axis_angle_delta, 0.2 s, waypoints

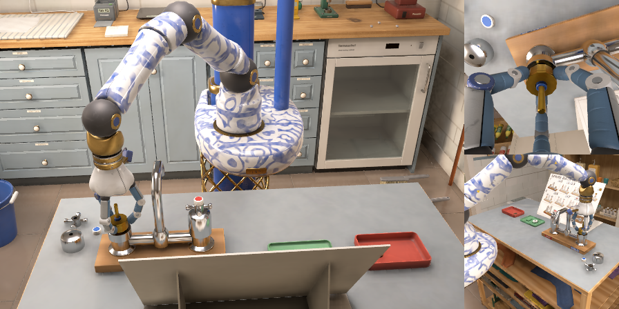R 542 -304 944, 1 0 -100, 71 71 0, 37, tips 0 -27 145, 23 13 145, -23 13 145. Base. Camera 1412 -102 1616, -86 5 -51, 6 100 -1

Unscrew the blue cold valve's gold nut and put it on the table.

position: 0.0 0.0 0.1; rotation: -0.45 -0.49 -0.75 0.1; gripper: 2.2; thumb: 0.0 0.5 -0.1; index: -0.7 -0.4 -0.2; middle: 0.7 -0.4 -0.2
base: 0.0 0.0 0.0
